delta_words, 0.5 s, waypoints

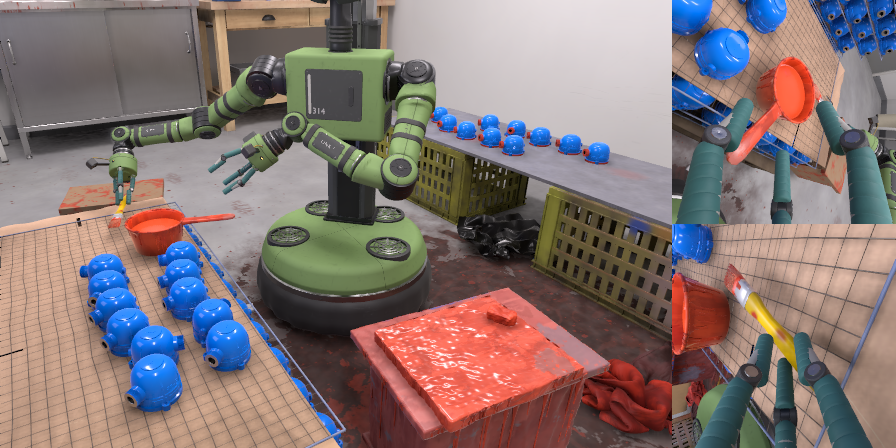R -658 583 1394, 16 62 -77, -91 40 13, 22. L -287 434 1160, -82 54 -17, -53 -84 -11, 61. Camera 807, 0 43 90, 100 0 0

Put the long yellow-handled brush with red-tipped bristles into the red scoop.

R right 51 up 127 near 35 tipaway 20 ccw 6 tipleft 5 close 22 L right 0
